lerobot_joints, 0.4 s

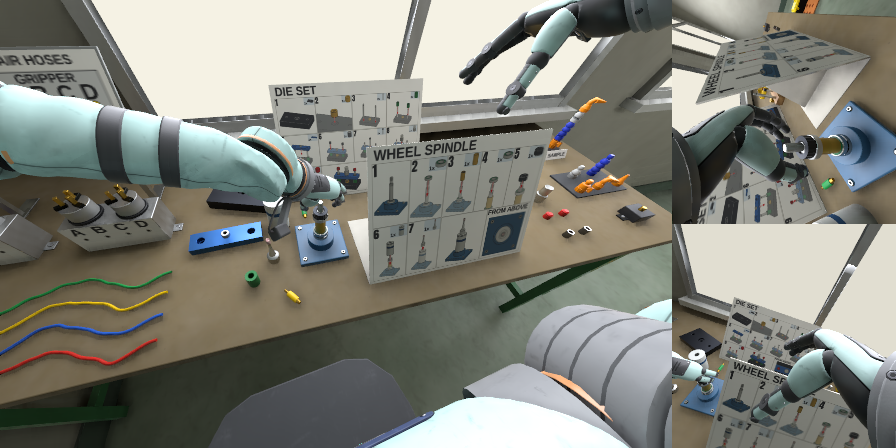R joints 127 119 -77 125 -96 88 -142, 378 -313 385, 12 46 -88, 97 -26 0, 81, tips 13 -10 103, 18 89 104, 3 90 105. L joints 116 34 -95 106 78 -42 30, 456 -116 150, 42 1 -91, -4 100 0, 49, tips 13 -8 104, 20 -70 105, 5 -70 105. Torso joints 226. Base. Head -19 44. Camera 145 -29 493, 57 -23 -79, -32 -95 5
{"right_j1.pos": 127.3, "right_j2.pos": 118.8, "right_j3.pos": -77.4, "right_j4.pos": 125.1, "right_j5.pos": -95.5, "right_j6.pos": 88.4, "right_j7.pos": -142.3, "right_grip.pos": 100, "right_thumb_x.pos": 12.7, "right_thumb_y.pos": -10.4, "right_thumb_z.pos": 103.3, "right_index_x.pos": 17.8, "right_index_y.pos": 89.0, "right_index_z.pos": 104.3, "right_middle_x.pos": 3.4, "right_middle_y.pos": 89.6, "right_middle_z.pos": 105.3, "left_j1.pos": 116.0, "left_j2.pos": 33.8, "left_j3.pos": -94.9, "left_j4.pos": 105.9, "left_j5.pos": 78.4, "left_j6.pos": -41.8, "left_j7.pos": 30.4, "left_grip.pos": 61, "left_thumb_x.pos": 12.6, "left_thumb_y.pos": -8.3, "left_thumb_z.pos": 104.4, "left_index_x.pos": 20.2, "left_index_y.pos": -69.9, "left_index_z.pos": 105.2, "left_middle_x.pos": 5.2, "left_middle_y.pos": -70.0, "left_middle_z.pos": 105.2, "t1.pos": 225.5, "forward.pos": 0.0, "left.pos": 0.0, "turn_left.pos": 0.0, "pan.pos": -18.9, "tilt.pos": 43.7}

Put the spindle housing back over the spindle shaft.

{"right_j1.pos": 127.3, "right_j2.pos": 118.7, "right_j3.pos": -77.4, "right_j4.pos": 125.1, "right_j5.pos": -95.5, "right_j6.pos": 88.3, "right_j7.pos": -142.3, "right_grip.pos": 100, "right_thumb_x.pos": 12.6, "right_thumb_y.pos": -10.3, "right_thumb_z.pos": 103.3, "right_index_x.pos": 17.8, "right_index_y.pos": 89.0, "right_index_z.pos": 104.3, "right_middle_x.pos": 3.4, "right_middle_y.pos": 89.6, "right_middle_z.pos": 105.3, "left_j1.pos": 117.8, "left_j2.pos": 35.9, "left_j3.pos": -93.9, "left_j4.pos": 105.9, "left_j5.pos": 82.1, "left_j6.pos": -42.7, "left_j7.pos": 33.8, "left_grip.pos": 80, "left_thumb_x.pos": 12.7, "left_thumb_y.pos": -0.3, "left_thumb_z.pos": 104.4, "left_index_x.pos": 20.2, "left_index_y.pos": -77.9, "left_index_z.pos": 105.2, "left_middle_x.pos": 5.2, "left_middle_y.pos": -78.1, "left_middle_z.pos": 105.3, "t1.pos": 225.5, "forward.pos": -0.1, "left.pos": -0.1, "turn_left.pos": 0.0, "pan.pos": -18.9, "tilt.pos": 43.7}
